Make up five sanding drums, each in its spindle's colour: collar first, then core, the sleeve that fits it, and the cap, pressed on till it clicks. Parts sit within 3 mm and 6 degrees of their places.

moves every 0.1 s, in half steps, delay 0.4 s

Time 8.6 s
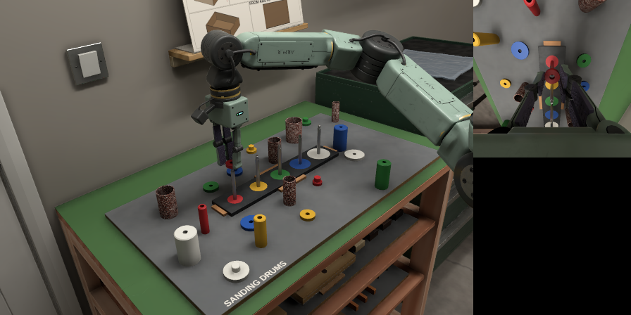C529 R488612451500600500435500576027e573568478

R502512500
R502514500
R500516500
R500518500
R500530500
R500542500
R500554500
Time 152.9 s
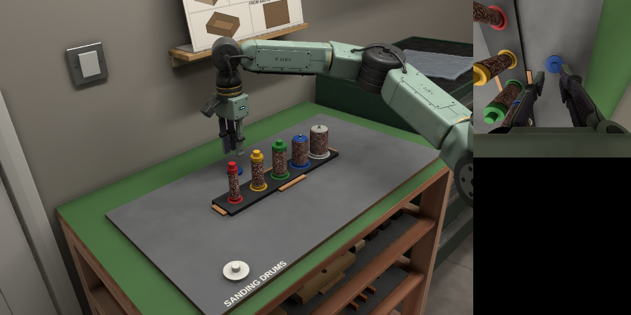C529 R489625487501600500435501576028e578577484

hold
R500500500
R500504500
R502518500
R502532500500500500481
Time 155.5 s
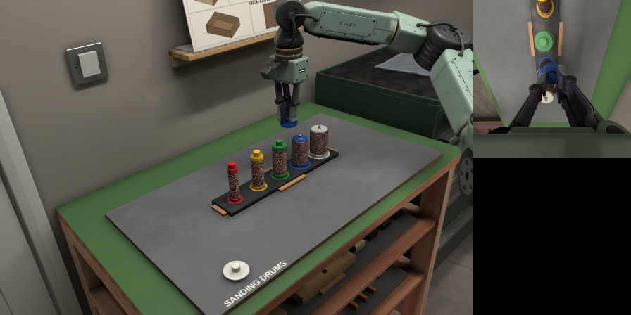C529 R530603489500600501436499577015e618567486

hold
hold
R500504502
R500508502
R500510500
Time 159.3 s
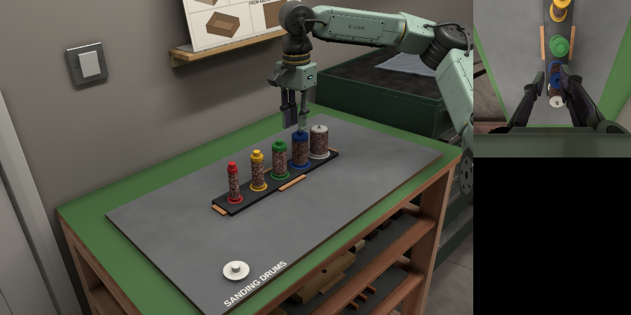C529 R528605478500600500435500576028e615566485

R454526402e420508492
R456524402e423498485
R456524400e411520487
R454526400e407526483
R454526402
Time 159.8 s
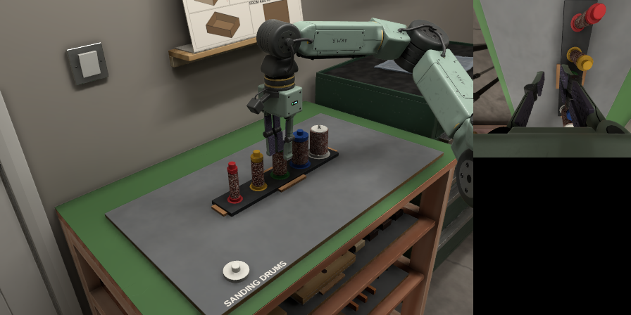C529 R516610452500600500435500576028e598566485

R456524400
R456524400
R456528402e413518455
R457530408e413536455
R458532412e419534452
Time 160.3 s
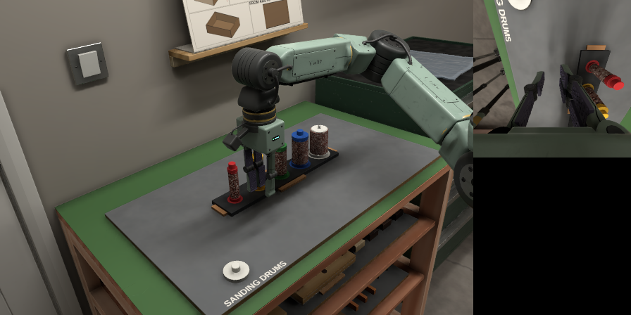C529 R504617426500600500435500576028e575568479

R466534429
R476534447
R487528472
R495520491
R500512498
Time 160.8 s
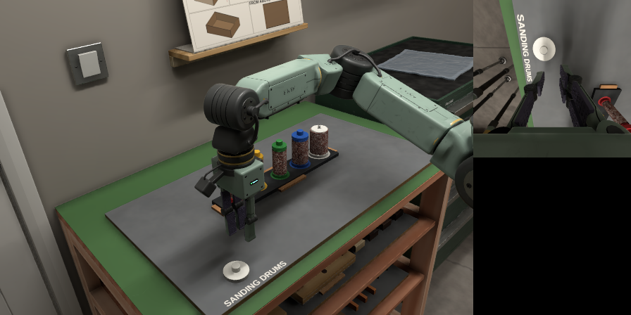C529 R491625399501600500435500576028e550573465

R500504500
hold
hold
R500518500
R500534500500500500481
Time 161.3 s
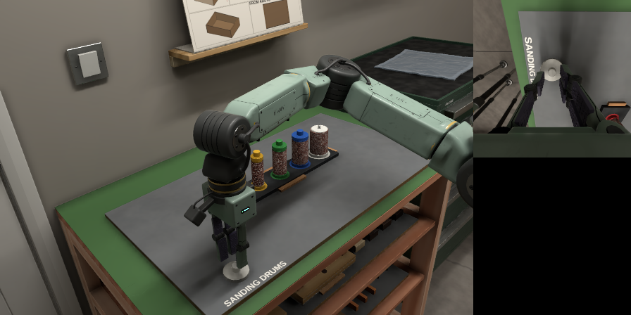C529 R489630393500600500435500576028e547575462

R500532500
R500516500
hold
hold
hold
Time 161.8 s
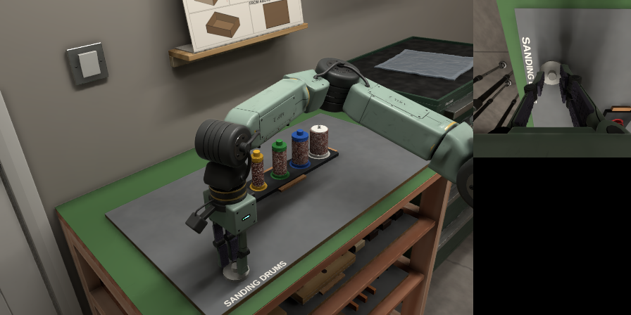C529 R489635393500600500435500576026e546577463

hold
R503488504500500500504
R507476511
R518462534
R533456560
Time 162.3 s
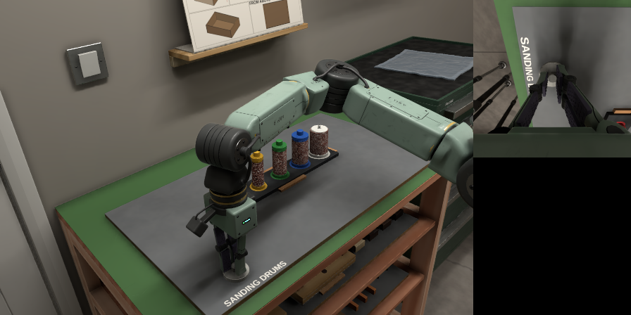C529 R489636393500600500435500576015e546578463

R542456582
R548462588
R549468591
R549470593
R549470593
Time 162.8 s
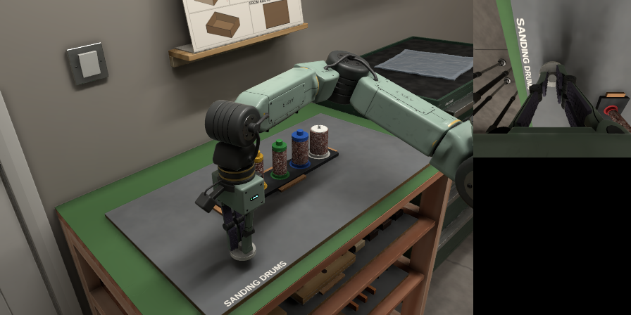C529 R494628403499600500435500576015e553575468

R551470595
R549472593
R549472591
R549472593
R551470595
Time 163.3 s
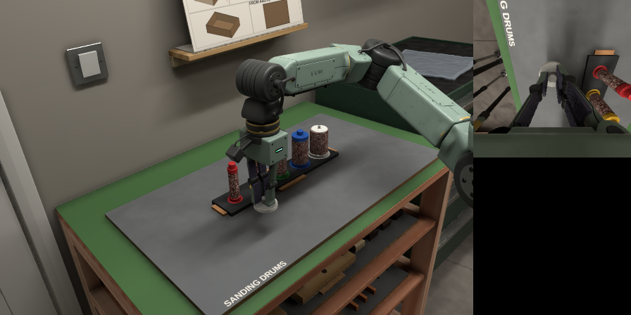C529 R507619427499600500435500576015e575573481

R549472593e582482504
R549472593e581480500
R551470593
R551470593
R549472595e566480488
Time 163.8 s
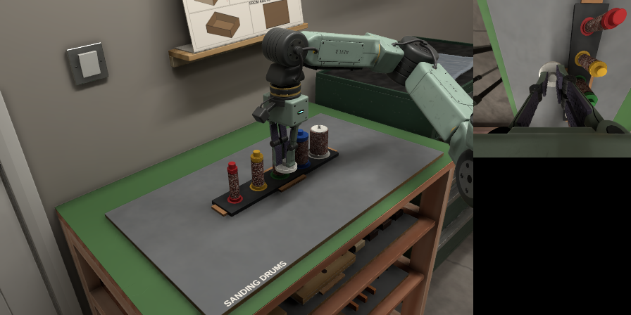C529 R520612451499600499435500576015e597575488

R549472593e562472484
R549472593
R549478593
R547496590e544488485
R545512580e542488485
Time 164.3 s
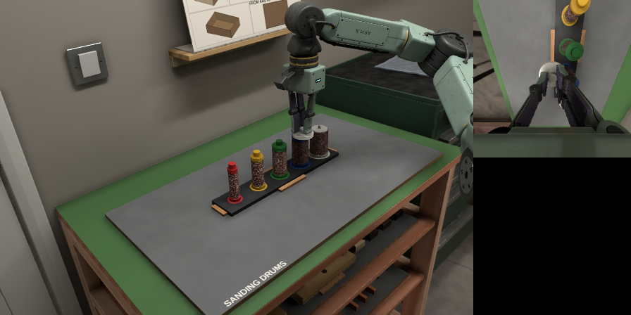C529 R533604476500600499435500576015e617572488

R532530554e531504494
R514546530e520522504
R504542513
R500528502
R500512500
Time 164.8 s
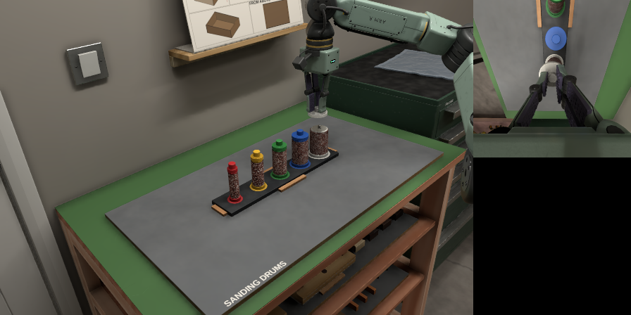C529 R546603500500600499435500576015e631570484

hold
hold
hold
hold
R500504498
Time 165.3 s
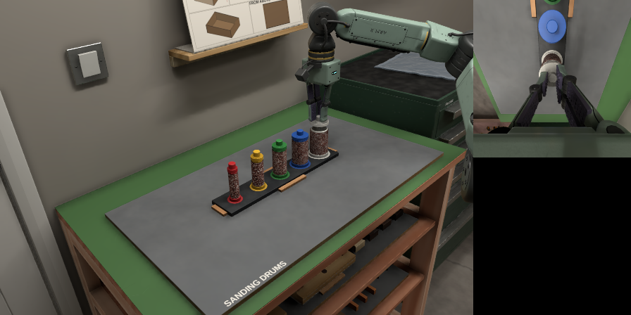C529 R547610501500600500435500576015e632573485

R500506498
R500510500
R500512500
R500516500
R500518500
R500520500
R500528500
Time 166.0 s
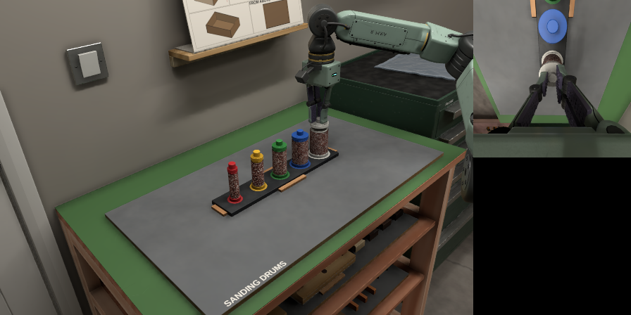C529 R547611501500600500435500576015e633574485

R500530500
R500532500
hold
hold
R500514500
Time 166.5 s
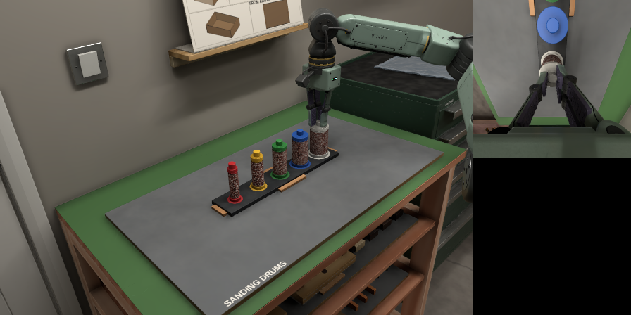C529 R547614501499600501436499576015e633575486

R500502500
R500498500
hold
R500496500
hold
hold
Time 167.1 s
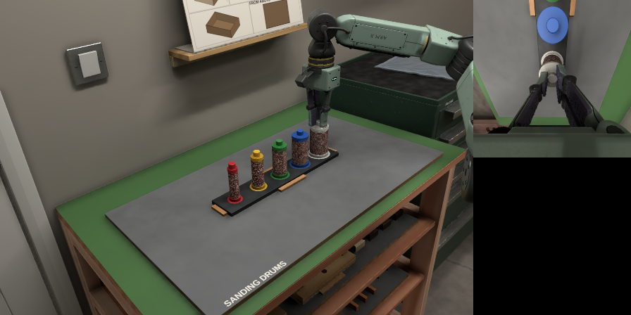C529 R547614501500600500435500576015e633575486

R500496500500500500513
hold
hold
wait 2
R500502500
hold
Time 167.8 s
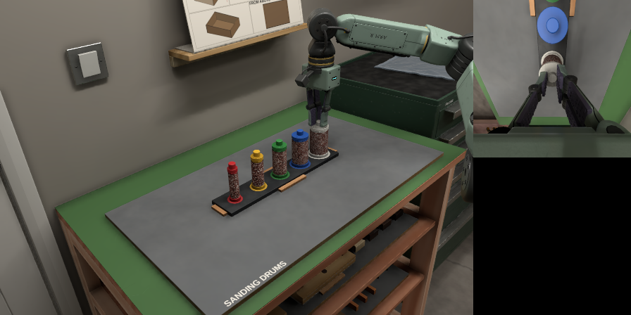C529 R547613501500600500436500576019e633575486

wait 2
R500486500500500500540
R502468498500500500540
R509442489500500500540
R521426476500500500540
R538432456500500500540
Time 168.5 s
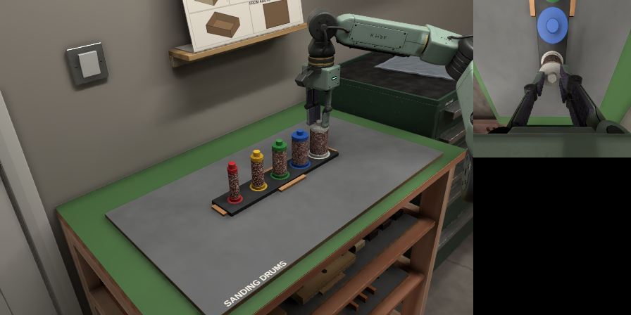C529 R547613501500600500435500576028e633575486

R552452440500500500534
R552472438
R545484447
R531492463
R519498478
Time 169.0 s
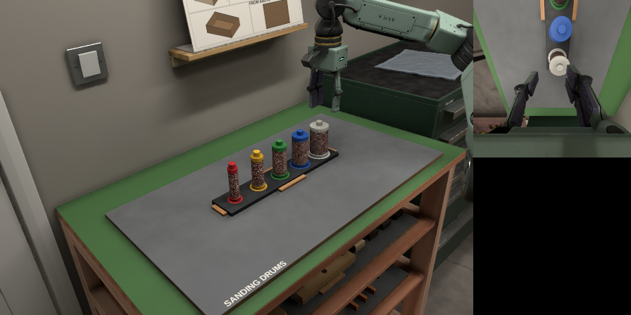C529 R551599496500600500435500576055e635568482

R507500491
hold
R500500500
hold
hold
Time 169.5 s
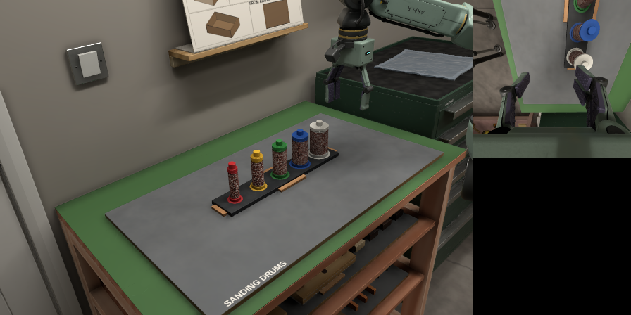C529 R561595484500600501436499576080e645567478

hold
hold
hold
hold
hold
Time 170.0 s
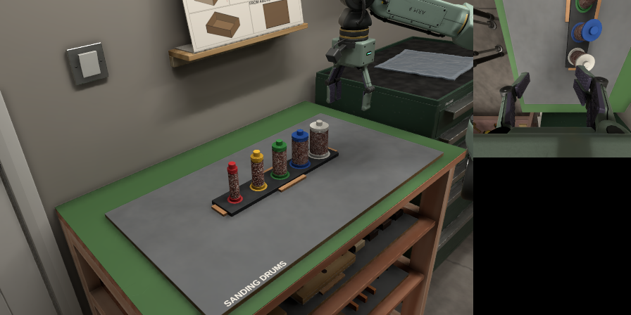C529 R562595484500600500436500576080e645567477

hold
hold
hold
hold
hold
